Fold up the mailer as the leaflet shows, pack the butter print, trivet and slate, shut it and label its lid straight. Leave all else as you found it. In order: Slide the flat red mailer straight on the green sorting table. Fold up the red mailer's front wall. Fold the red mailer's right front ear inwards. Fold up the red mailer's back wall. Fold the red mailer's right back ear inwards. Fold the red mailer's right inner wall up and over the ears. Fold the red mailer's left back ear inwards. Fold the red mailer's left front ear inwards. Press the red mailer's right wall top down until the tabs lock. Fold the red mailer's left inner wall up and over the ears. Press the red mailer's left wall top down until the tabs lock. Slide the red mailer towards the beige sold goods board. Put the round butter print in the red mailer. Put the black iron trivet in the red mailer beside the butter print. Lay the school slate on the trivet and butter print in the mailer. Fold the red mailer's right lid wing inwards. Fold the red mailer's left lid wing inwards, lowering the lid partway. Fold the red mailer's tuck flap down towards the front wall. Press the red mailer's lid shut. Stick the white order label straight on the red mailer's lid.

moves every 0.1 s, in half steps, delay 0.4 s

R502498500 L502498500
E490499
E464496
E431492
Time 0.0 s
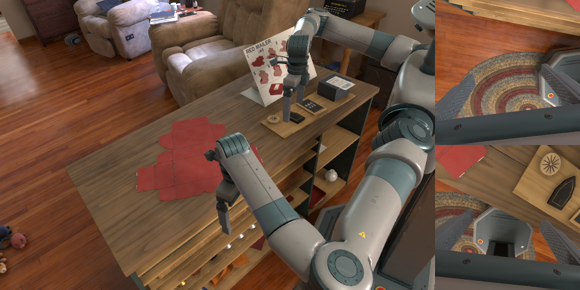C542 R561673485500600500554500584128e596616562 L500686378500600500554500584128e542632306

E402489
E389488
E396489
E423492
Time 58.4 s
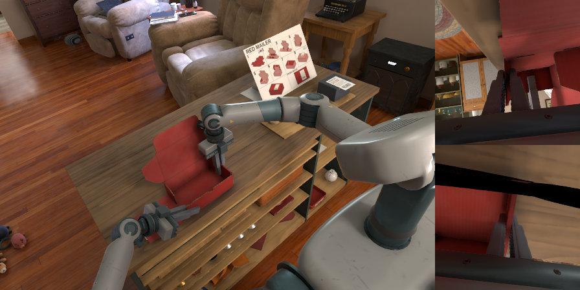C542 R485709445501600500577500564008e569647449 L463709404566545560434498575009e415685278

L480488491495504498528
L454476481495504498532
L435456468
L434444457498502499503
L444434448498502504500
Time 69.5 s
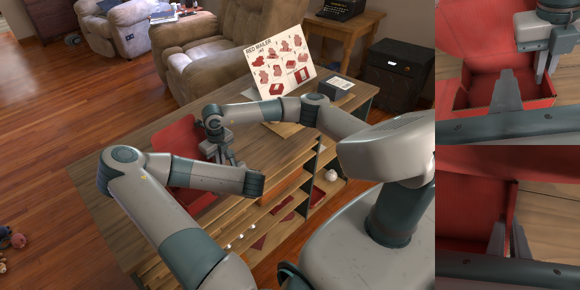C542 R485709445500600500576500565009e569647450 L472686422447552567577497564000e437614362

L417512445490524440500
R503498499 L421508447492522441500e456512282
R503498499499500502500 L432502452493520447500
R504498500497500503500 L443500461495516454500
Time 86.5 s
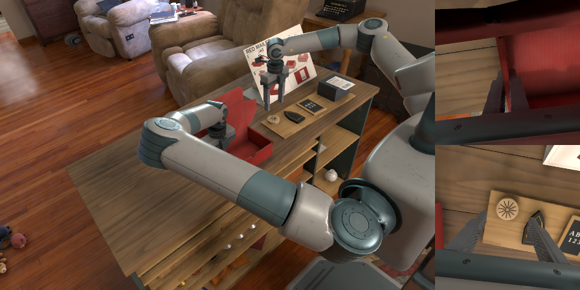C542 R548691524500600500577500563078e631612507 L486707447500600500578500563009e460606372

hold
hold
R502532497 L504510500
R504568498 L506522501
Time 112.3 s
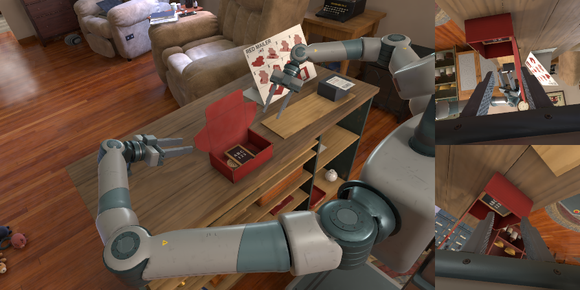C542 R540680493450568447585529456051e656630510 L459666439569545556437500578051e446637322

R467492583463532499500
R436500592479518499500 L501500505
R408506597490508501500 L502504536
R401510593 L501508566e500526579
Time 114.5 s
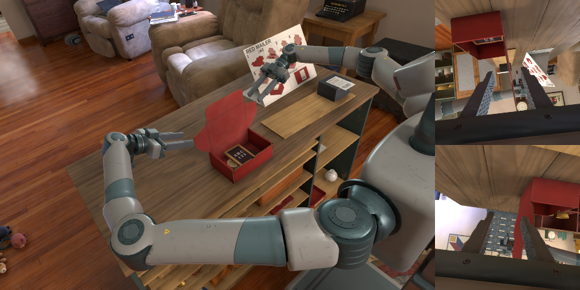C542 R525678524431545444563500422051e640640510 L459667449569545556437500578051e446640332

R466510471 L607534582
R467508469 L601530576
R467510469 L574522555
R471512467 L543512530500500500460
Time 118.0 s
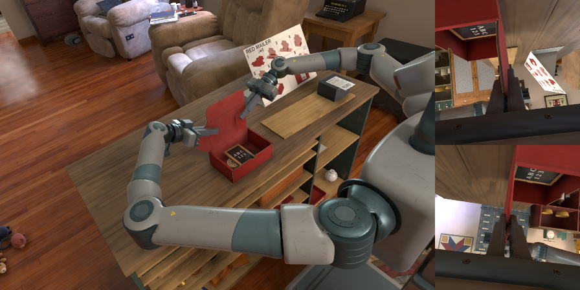C542 R507675487432545443564500423007e637636510 L484676469569545556437500578003e448644347

hold
L483500485
L449502461
L418504435
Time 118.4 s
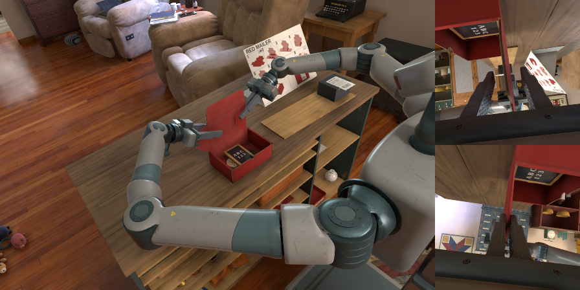C542 R507675487431545443563500423007e637636510 L484675469569545556437500578050e448644347

L399508419
L393510418e496506456
L390510423e498502468
L397510451
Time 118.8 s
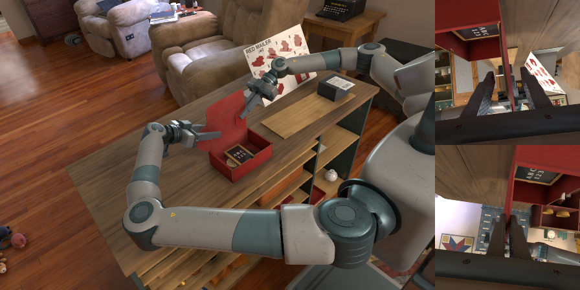C542 R507675487431545443564500423007e637636510 L481676468569545556437500578050e448644345

L412512492
L445516537e515526581
L488520572e519526597
L531518569
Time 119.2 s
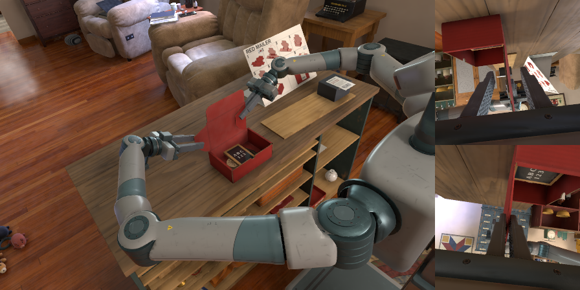C542 R507675487431545443564500423007e637636510 L464678455569545556437500578050e447645337

L563514542
R503498499 L579504505
L581496476
L582490472
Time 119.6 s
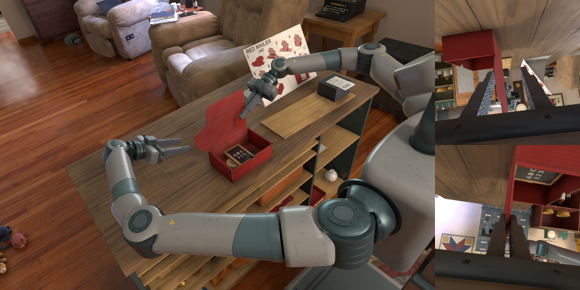C542 R507675487431545443563500423007e637636510 L453681459570545556437500578050e449649348

L585484485
L588476508e498492492
L584472527e501490514
L577472543e503484534
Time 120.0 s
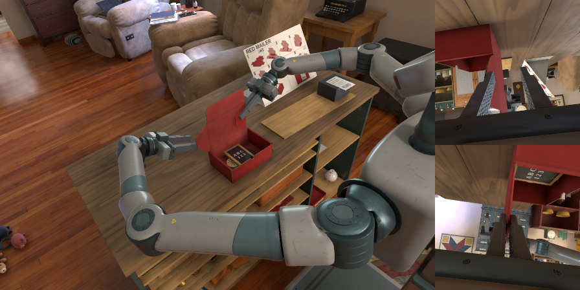C542 R507675487431545443564500423007e637636510 L463682461569545556437500578050e448650344

L565472555e507492551
L547478554e508492553
L529484538
hold
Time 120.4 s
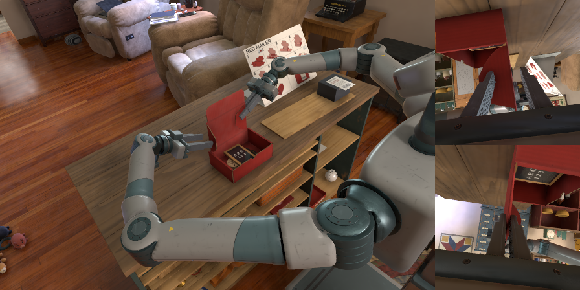C542 R507675487431545443564500423007e637636510 L478679462569546556437500578050e448648341

hold
L503496499502498501470
hold
hold
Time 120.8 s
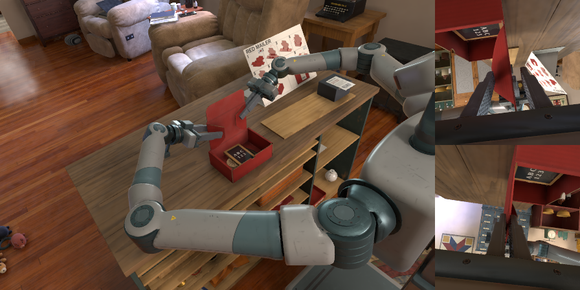C542 R507675487431545443563499423007e637636510 L485676469570545556438500578050e448647347

hold
L501498498500500500490
L501498498500500500490
L501498498500500500495
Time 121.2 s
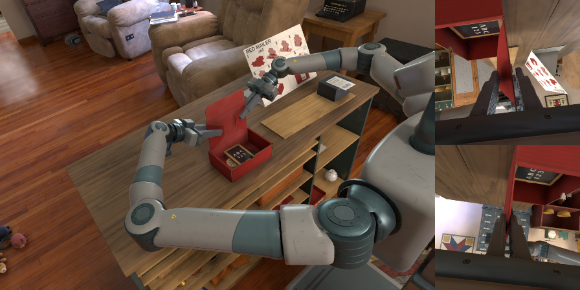C542 R507675487431545444563500422007e637636510 L485676470569545556437500578020e448646347

L501498498500500500495
hold
hold
hold
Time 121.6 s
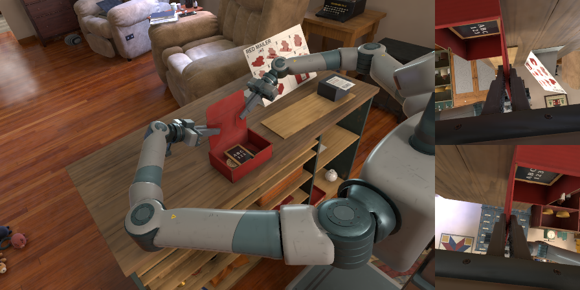C542 R507675487431545443564500423007e637636510 L485676469569545556437500578010e448647347

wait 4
L500500500
hold
hold
R506500490513502510500 L504500489513496510500
R510502478526502520500 L510502478524496519500
R517504471535502528500 L516504470535496528500
R520506470537502531500 L519508467538496530500
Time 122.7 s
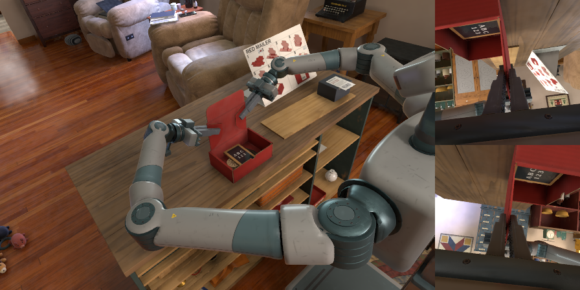C542 R507675487432545443564500423007e637636510 L485676469570545555438500579008e448647347

R520510470539502532500 L520510470540496531500
R521512473539502532500 L520512470540496531500
R521514473538502534500 L519514472540498531500
R521516473538502534500 L519516472540498531500
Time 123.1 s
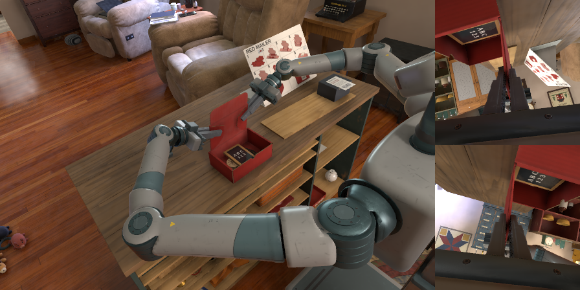C542 R509676484426545450563519425007e643637510 L488676466564545562439480577008e447648339

R520518474536502533500 L518518473540498531500
R520520474536502533500 L520520474538498530500
R519522476536502533500 L519522476538498530500e508530451
R518522478535500532500 L519522476538498527527e510532452
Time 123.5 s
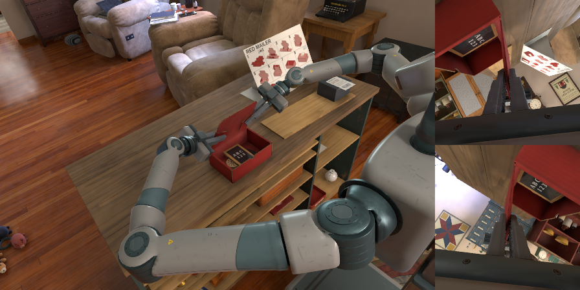C542 R512678479418541460557546432007e652638510 L491678462556541572445454569008e447652328

R513514482523500523500 L512514479528498519500
R509508489 L503504479
L480488456
L457474423500500500494
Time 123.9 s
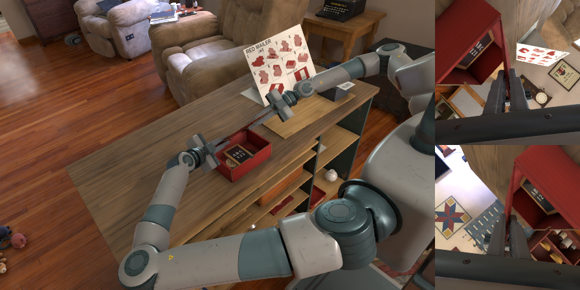C542 R515682476411534468546569445007e657639510 L493682458549534580455431557023e448657320

L441454407
L439436415500500500488
L466420459493496500500
L502416504485492502493
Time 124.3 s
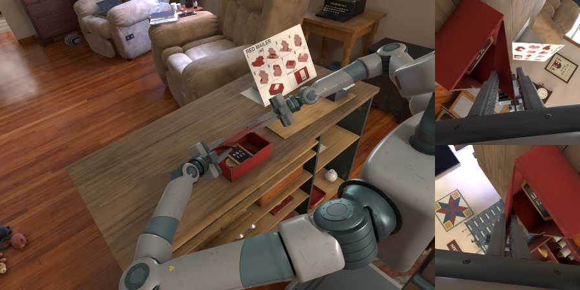C542 R516683475410531470543574448007e657639510 L492682454547530583458425551032e449658315

L542430534476488502500
L567452544470484503500
L581470543467482504497
R502498497 L588476543465478505500e481420607
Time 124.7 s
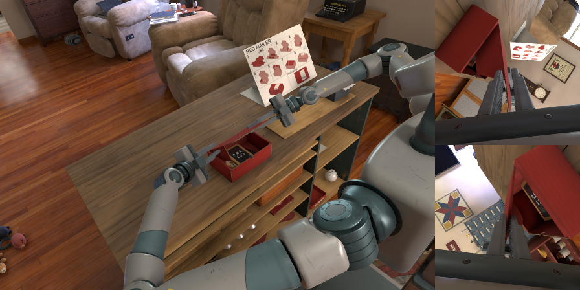C542 R516683475410531470543575449007e657639510 L484671443546533583457427553011e450651302

L596478543463476504495e487422625
L604480548463476504500e496426649
L613482553465476505500e507428669
L608488550472482504500
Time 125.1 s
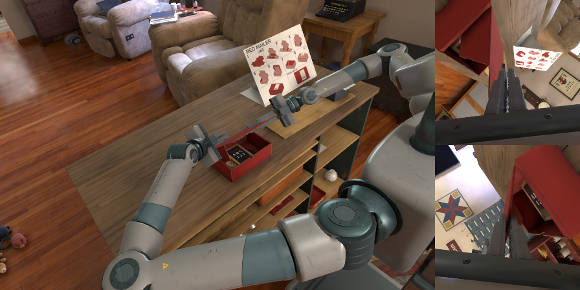C542 R516683475410531470543575449007e657639510 L496665450538548579453436561005e447639315

L595494544
L583500537e519536613
L572504531e522596604
L551502521e520600579
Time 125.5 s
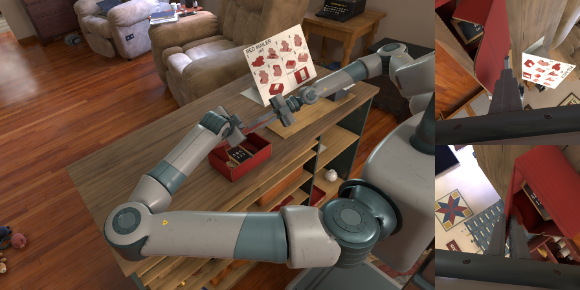C542 R516683475410531470543574449007e657639510 L513662458527564572447448566000e447627340

Le515570546
L510498503
hold
hold
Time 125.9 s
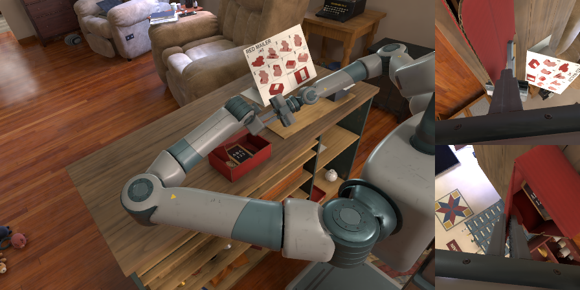C542 R516683475410531470543574449007e657639510 L525663464525567570446450567000e450635357

hold
L520516486e511562516
L536534475e525616529
L539556470e527638521
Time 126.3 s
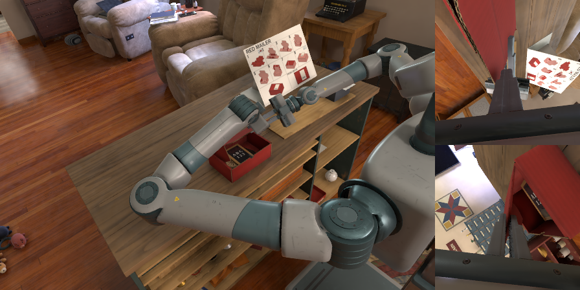C542 R516683475410531470543574449007e657639510 L526663464525566570445450567000e451639359

L530566473e526622506
L519574483e525608494
L509574493e527602490
R498494499497504501500 L500570504
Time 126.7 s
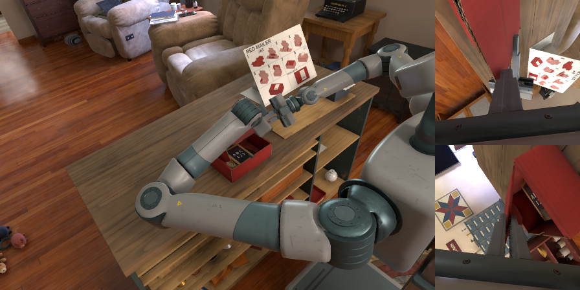C542 R516683475410531469543575450007e658641509 L529667462525566571446449567000e453652362

R498496499498504503500 L493562512
R501498498501502505500 L488554516
R503500495503502506500 L485550517
R503502495507502509500 L486544515
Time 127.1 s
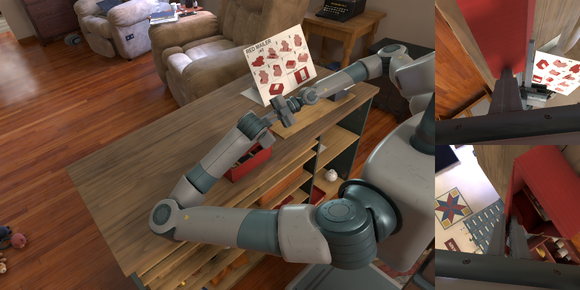C542 R516683474410531469543575450007e658640509 L531677460525566571445449566000e457668361

R504504489508500510500 L489536510
R504506486512500512500 L495528504
R506508485514498515500e501526498 L498524499
R507510483516498516500e501528498 L503522495
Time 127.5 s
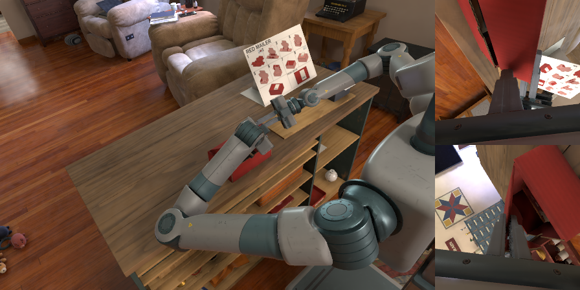C542 R517684475409529472540578452007e658639510 L529684463526566571446449567000e458673359

R507510483518498517500e504536498 L504518493e512526495
R507510483516500516500 L505514491e515532497
R507510483514498515500 L505510491e517534499
R505512484512498514500 L506506490e513526498
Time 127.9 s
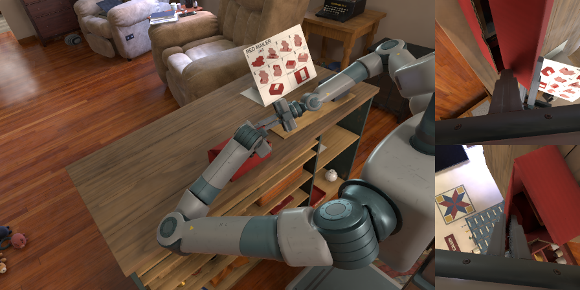C542 R517686474407525474534585459007e656636510 L529689463526566571445450567000e459676357

R505512484513498513500 L504498489e506512497
L497470482e493488496
R504504489505500508500 L486440476e480464495
L473418470e471446490
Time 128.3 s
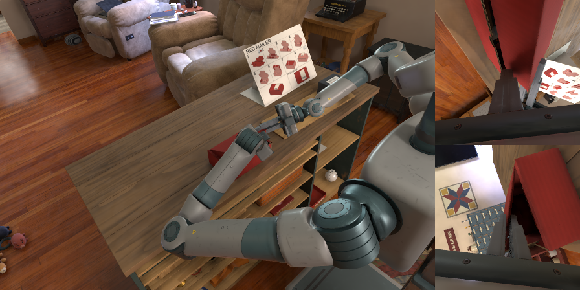C542 R518688473405520476528590467007e657639510 L530691462526567570445450567000e461681357

L463418471e468440483
L445440484
L427470498
L418508509
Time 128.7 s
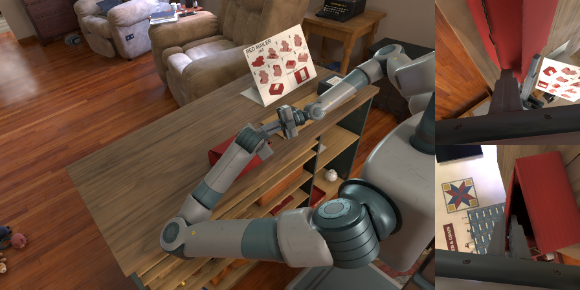C542 R518689472405518476525593472007e657641510 L528685459525566570445450567000e459677356

L421532511
L445534507
L470520503
hold
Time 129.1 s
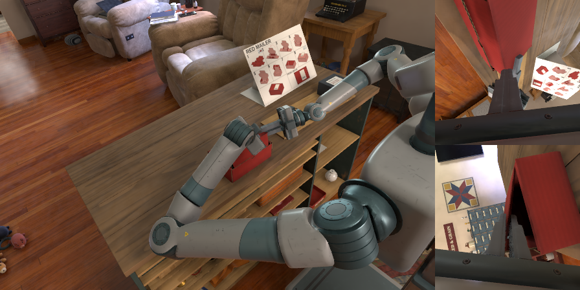C542 R519689472405518476524593472007e657641510 L520678457525566570445450567000e456672352

hold
hold
R502498497499500502519
R508496498
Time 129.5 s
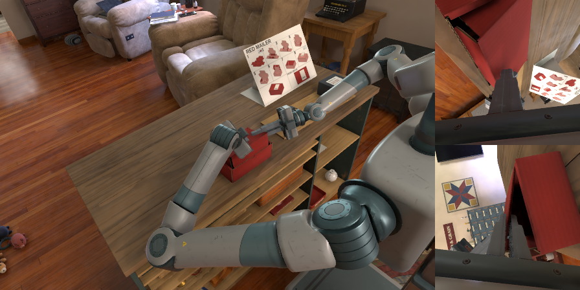C542 R518689472405518476525593472007e657641510 L511682459526566570446450567000e455673345

R535490504
R561484515
R584482524e604514480
R593482532e599496477
R594482534e587464479
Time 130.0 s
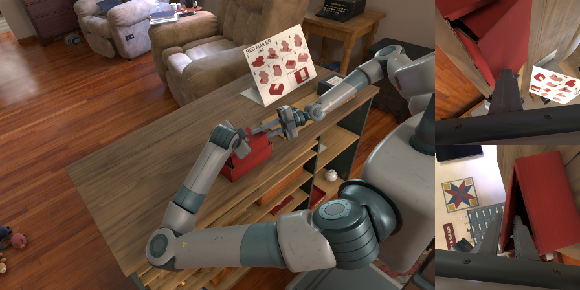C542 R519689472405518476525593472026e659642509 L511683459525566571445450567000e455673345

R587484533 L502502497
R561488522 L505514491
R534494509 L510530487
L512542484
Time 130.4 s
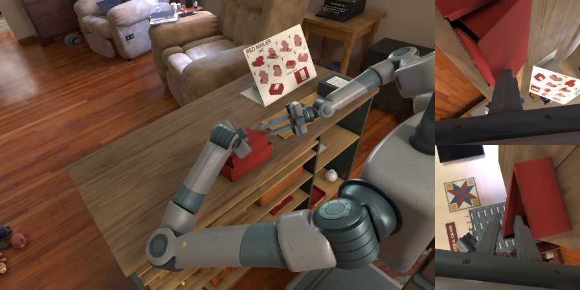C542 R530687476404517476524593471026e672643507 L511682459525566571445450567000e455673345

R504498498 L511546486
L510546487
L509540489
L507530492
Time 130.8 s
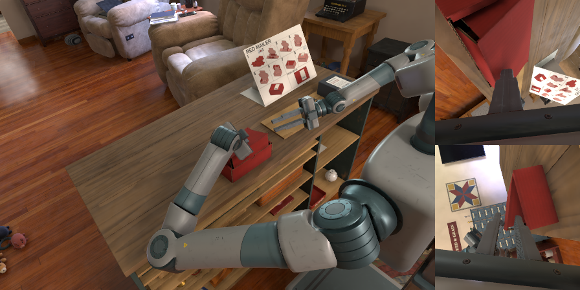C542 R541685480404517476524593471026e682636504 L512685458525566571445449567000e455675343

L503518495
hold
hold
hold
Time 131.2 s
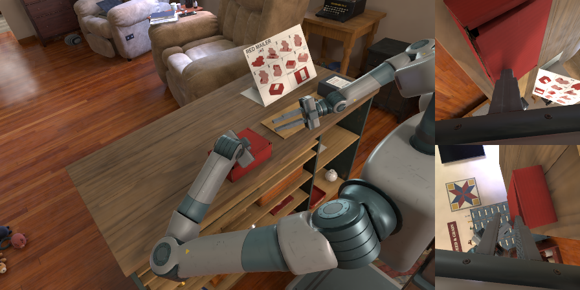C542 R542685480404517476524593471026e682636504 L513692456525566571445449567000e457679341

L501500498
hold
hold
hold
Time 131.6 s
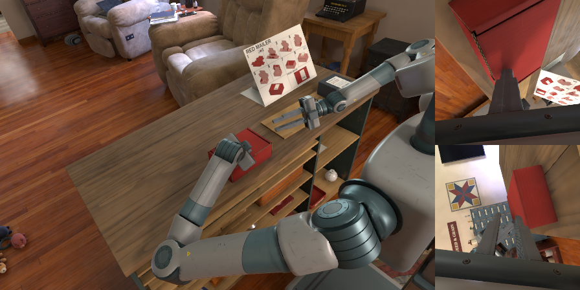C542 R542685480404517476524593471026e682636504 L513694456525566571445450567000e457680340

hold
R499498497
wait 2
R501496505500506500500 L498490496499502502500
R506496513500512500500 L495482497498504503500
R510496518501516498500e534542485 L493474496498506503500
R514494520503518499500e537536485 L493470496495506504500
R514494520503518499500e526522487 L491470495495506504500
R512494514503516499500e516504493 L491470495497508505500
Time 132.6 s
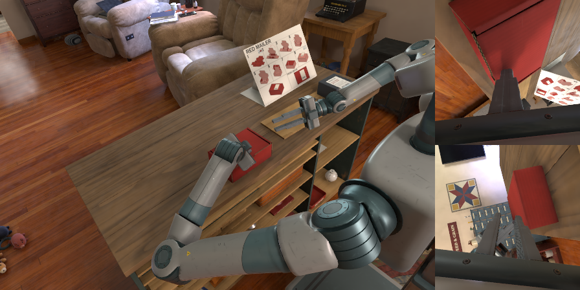C542 R542685481404517479523593471026e683638504 L513693456525567570446450568000e457679340

R513496517503518499500e503480499 L491470495497508505500
R525494536505516496500e520474493 L482472494494514510500
R549490566510514492500 L465474489486526520500
R554486574510508492500 L460480488482530522510e481434524
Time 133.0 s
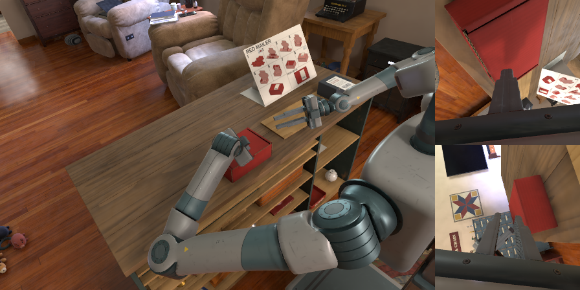C542 R544685484402518487521593469026e688642502 L512690456526569568449450570000e455676342

R541486552506502494500e556538468 L469484489485526517508e487448518
R521490527504498498500e539560474 L482490492491516511500
R514496515504496498500e528566477 L487494495496510507500
R517498519504498498500e526564476 L491496495497506505500
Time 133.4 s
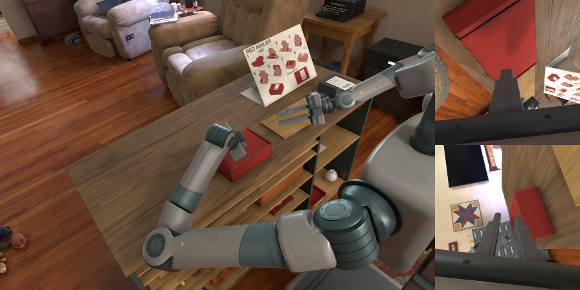C542 R548684491402521496521593471026e692639500 L508686455527573562460450577000e453671344

R518498520502498497500e522552478 L493496496498506503500
R516498516502498497500e515542483 L493496496498506503500
R511496513 L493496496498506503500
R510494511503496499500 L491498495497504505500
